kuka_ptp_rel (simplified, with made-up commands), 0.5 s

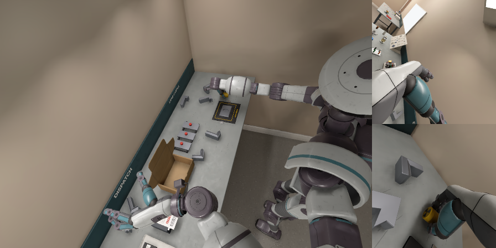R joints 52 33 -39 67 8 -103 74, 746 -477 25, -28 -12 -95, 36 -93 1, 33, tips 22 31 153, 34 83 155, 9 84 154. L joints 78 114 -57 136 -150 61 -11, 497 610 620, 99 -5 -15, -4 -99 10, 119, tips 21 14 152, 30 -130 154, 6 -130 154. Torso joints 565. Base. Camera 135 607 1204, 47 -43 -77, -80 -58 -17

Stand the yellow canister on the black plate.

R: PTP_REL {A1 0.00, A2 0.05, A3 0.06, A4 0.09, A5 0.00, A6 -0.13, A7 -0.11}
R: GRIP(17.5)
R: SET_thumb({thumb_x 0.2, thumb_y 0.1, thumb_z -0.8})
R: SET_index({index_x -0.6, index_y 0.4, index_z 0.0})
R: SET_middle({middle_x -0.1, middle_y -0.6, middle_z -0.7})
L: PTP_REL {A1 -0.04, A2 -0.01, A3 -0.10, A4 -0.03, A5 -0.06, A6 -0.04, A7 0.02}
